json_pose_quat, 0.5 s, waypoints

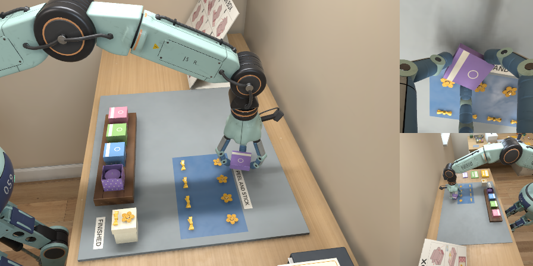R 674 -91 48, 6 3 -100, -39 -92 -5, 50, tips 0 -28 146, 30 16 146, -32 17 147. Base. Camera 442 -677 673, 15 74 -66, 98 -20 1
{"arm": {"position": [0.674, -0.091, 0.048], "rotation": [0.020, -0.979, 0.200, -0.026], "gripper": 0.050, "thumb": [0.000, -0.028, 0.146], "index": [0.030, 0.016, 0.146], "middle": [-0.032, 0.017, 0.147]}, "base": [0.000, 0.000, 0.000]}

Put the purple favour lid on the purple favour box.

{"arm": {"position": [0.565, -0.095, 0.080], "rotation": [0.024, -0.993, -0.115, -0.015], "gripper": 0.035, "thumb": [0.000, -0.023, 0.145], "index": [0.023, 0.013, 0.144], "middle": [-0.024, 0.014, 0.145]}}
